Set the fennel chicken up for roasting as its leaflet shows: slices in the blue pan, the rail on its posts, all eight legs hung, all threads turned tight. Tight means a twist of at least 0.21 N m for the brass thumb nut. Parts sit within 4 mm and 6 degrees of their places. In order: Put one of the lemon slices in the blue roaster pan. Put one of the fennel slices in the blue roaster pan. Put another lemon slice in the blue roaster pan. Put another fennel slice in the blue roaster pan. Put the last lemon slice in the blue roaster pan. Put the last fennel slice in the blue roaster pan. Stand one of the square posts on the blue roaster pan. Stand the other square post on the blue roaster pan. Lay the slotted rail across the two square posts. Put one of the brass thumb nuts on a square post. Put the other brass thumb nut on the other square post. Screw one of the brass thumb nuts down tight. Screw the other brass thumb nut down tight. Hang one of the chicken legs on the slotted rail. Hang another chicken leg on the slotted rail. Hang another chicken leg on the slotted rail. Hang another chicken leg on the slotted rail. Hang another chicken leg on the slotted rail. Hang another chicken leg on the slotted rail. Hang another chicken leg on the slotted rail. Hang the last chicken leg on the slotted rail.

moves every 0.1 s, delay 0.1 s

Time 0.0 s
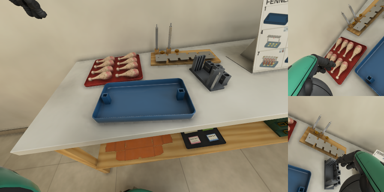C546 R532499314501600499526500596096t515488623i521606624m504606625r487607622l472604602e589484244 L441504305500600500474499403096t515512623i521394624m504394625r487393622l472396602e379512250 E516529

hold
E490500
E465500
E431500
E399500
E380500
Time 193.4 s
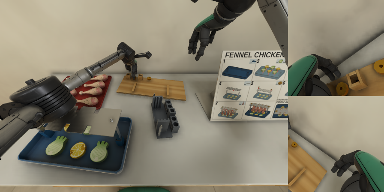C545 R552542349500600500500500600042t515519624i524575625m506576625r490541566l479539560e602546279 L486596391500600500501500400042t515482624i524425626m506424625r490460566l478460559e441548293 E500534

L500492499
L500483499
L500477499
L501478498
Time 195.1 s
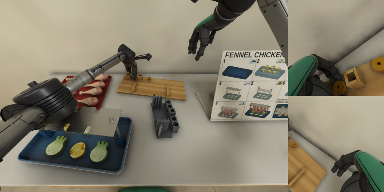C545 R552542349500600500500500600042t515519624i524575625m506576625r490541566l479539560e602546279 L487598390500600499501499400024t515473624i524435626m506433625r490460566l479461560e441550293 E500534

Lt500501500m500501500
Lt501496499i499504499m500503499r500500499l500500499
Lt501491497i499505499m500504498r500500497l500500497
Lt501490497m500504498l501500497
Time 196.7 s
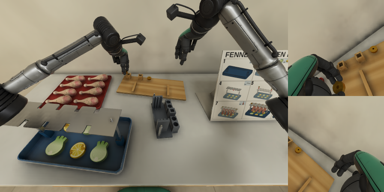C545 R541554360500600499500501600042t515519624i524575625m506576625r490541566l479539560e594549284 L478569361500600501501501400019t515471624i524438625m506436625r490459557l478459551e413545286 E500534

R469531530 L487464456
R470530529 L487464457
R470531529 L487465458t501489497r499499499
R470531530 L489470465499501500500
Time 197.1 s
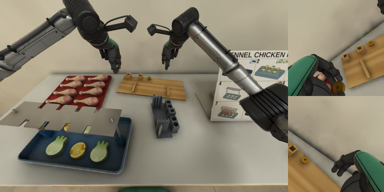C545 R529567373500600499500501600042t515519624i524575625m506576625r490541566l479539560e582551289 L472555343500600501501501400019t515471624i524438625m506436625r490458556l478458551e404540280 E500534

R470531530 L492478474
R470530529 L496488485
R471530529
R476525524 Lt500491498m500504499
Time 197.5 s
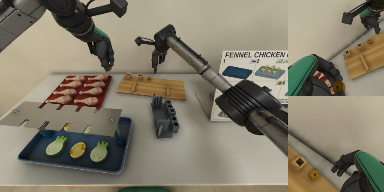C545 R516579385500600499499501600042t515519624i524575625m506576625r490541566l479539560e567551293 L469547334500600500500500400019t515471624i524438625m506436625r490457556l478458551e400537277 E500534

R482518517 Lt500493498i499504499
R491509510
R497502504
R500499501501500500500 Lr500500501
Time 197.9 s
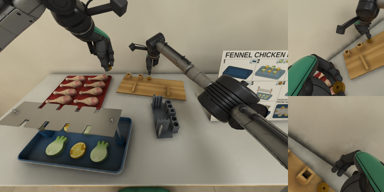C545 R510586391500600499500501600042t515519624i524575625m506576625r490541566l479539560e554548294 L469547334500600500500500400020t515472624i524438625m506436625r490457556l478458551e400537277 E500534

hold
hold
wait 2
R500508497 L500499499
R501516496
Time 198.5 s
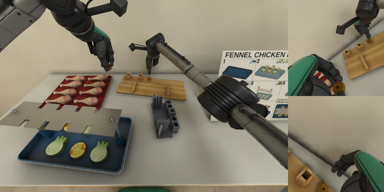C545 R510586391500600500500500600042t515519624i524575625m506576625r490541566l479539560e554548294 L470547334500600500500500400020t515472624i524438625m506436625r490458556l478458551e400537277 E500534

R501523496
R501525496t500502500i500497500m500497500
R501521497t500508500i500491500m500491500
R500514499t500512500i500488500m500488500
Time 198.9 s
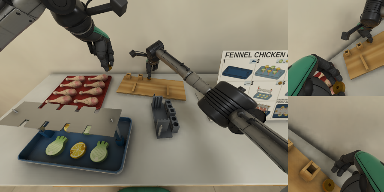C545 R510593390500600500500500600042t515519624i524575625m506576625r490541566l479539560e555553293 L469547334500600500500500400020t515472624i524438625m506436625r490457556l478458551e400537277 E500534

R500506500t500502500i500498500m500498500
Rt500505499i500497499m500497499r500500499l500500499
Rt501508498i499496499m500496498r500500497l500500497
R500500500t501512497i499493498m500493498
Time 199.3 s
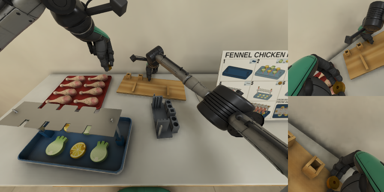C545 R511598390500600500499500600026t515526624i524567625m506568625r490541566l479539559e555555292 L469547334500600500500500400020t515472624i524438625m506436625r490457556l478458551e400537277 E500534

Ri499494499r500500497l501500497
Rr500500497l501501498
Rl501501498
Rr500500497l500500498
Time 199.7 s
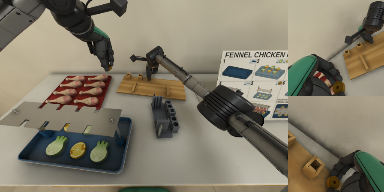C545 R510598390500600500499500600020t515529624i523565625m506565625r490540562l479539556e555555292 L469547334500600500500500400020t515472624i524438625m506436625r490457556l478458551e400537277 E500534

R500494499l500500498
R500485499500499500500r500500497l500500498
R505474493500494500500e519495501
R512468480500486500500r499501498l500501498e540501498
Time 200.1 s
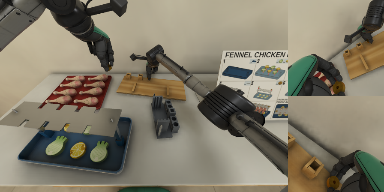C545 R510596389500600500499500600020t515529624i523565625m506565625r491540559l479540553e556554292 L469547334500600500500500400020t515472624i524438625m506436625r490458556l478458551e400537277 E500534

R519465469500479500500
R522465464500474500500
R523465463499473500500r500501499l500501499
R522465463499473501500
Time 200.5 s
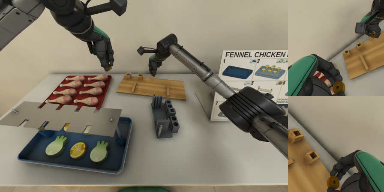C545 R517583379500600501473499596020t515529624i523565625m506565625r490541557l479541551e574556290 L469547334500600500500500400020t515472624i524438625m506436625r490457556l478458551e399537277 E500534

R522465462499473501500
R522465462499472500500r500502499
R523465462499472500500
R522466463499473500500
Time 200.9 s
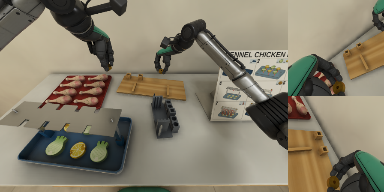C545 R526569364500600501440499580020t515529624i523565625m506565625r490542556l478542551e589555285 L469547334500600500500500400020t515472624i524438625m506436625r490457556l478458551e400537277 E500534

R519470468499477500500
R514477475499482500500
R509486484499488500500
R504493493
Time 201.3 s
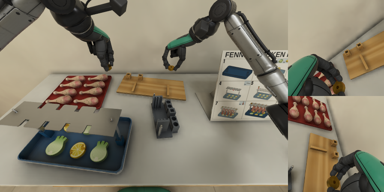C545 R533557351500600501418500557020t515529624i523565625m506565625r490543555l478542551e596553282 L469547334500600500500500400020t515472624i524438625m506436625r490457556l478458551e399537277 E500534

hold
R500499500
hold
B499502500
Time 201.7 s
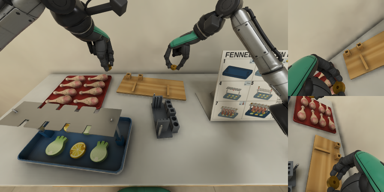C545 R534555349500600500415500553020t515529624i523565625m506565625r490543555l478542551e597552281 L469547334500600500500500400020t515472624i524438625m506436625r490457556l478458551e400537277 E500534

B496506500
B491513500
R498498498500500500500 Lt499493498i500503499l500500501 B486521500
B481528500
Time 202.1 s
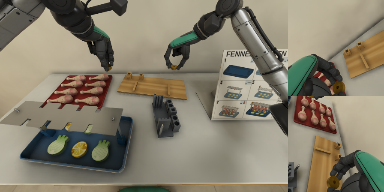C545 R534556349500600500415500553020t515529624i523565625m506565625r490543555l478542551e595552280 L469547334500600500500500400020t515472624i524438625m506436625r490457556l478458551e398537276 E500534

B477533500
Rt500508498 B474538500
B471542500
B469545500
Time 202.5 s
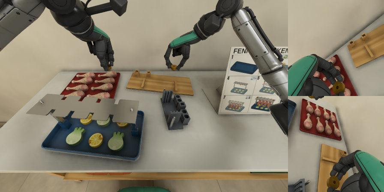C545 R534555349500600500415500553020t515529624i523565625m506565625r490543555l478542551e597552281 L469547334500600500500500400020t513472624i524438625m506436625r490457557l478458551e399537277 E500534

Lt501493499 B468547500
B468548500
B469546501
R500500500 B471544501
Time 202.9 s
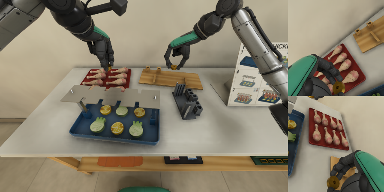C545 R534555349500600500415500553020t515529624i523565625m506565625r490543555l478542551e597552281 L469547334500600500500500400020t514472624i524438625m506436625r490457557l478458551e400537277 E500534

B473540500
B475536499
B479531500
B483525500
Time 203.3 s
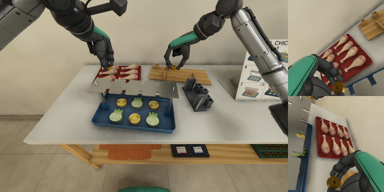C545 R534555349500600500415500553020t515529624i523565625m506565625r490543555l478542551e597552282 L469547334500600500500500400020t514472624i524438625m506436625r490457557l478458551e400537277 E500534

Lt502492499m501505498 B488517500
B493510500
hold
hold
